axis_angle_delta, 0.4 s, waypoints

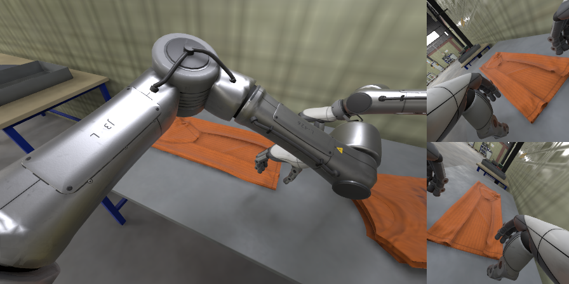R 635 -333 932, 3 4 -100, 65 76 5, 59, tips 12 13 134, 25 88 135, 6 89 135, -12 89 132. L 473 -195 933, 4 4 -100, -65 -76 -6, 59, tips 12 -13 134, 25 -89 135, 7 -89 135, -11 -89 131. Base. Head 0 42. Camera 138 -4 1363, 74 0 -67, 0 -100 0

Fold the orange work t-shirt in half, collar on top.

right position: 0.0 0.0 0.0; gripper: 5.9; thumb: 0.0 0.0 0.0; index: 0.0 -0.1 0.0; middle: 0.0 0.0 0.0; ring: 0.0 0.0 0.0
left position: 0.0 0.0 0.0; gripper: 5.9; thumb: 0.0 0.0 0.0; index: 0.0 0.0 0.0; middle: 0.0 0.0 0.0; ring: 0.0 0.0 0.0
base: 0.2 -9.4 8.4
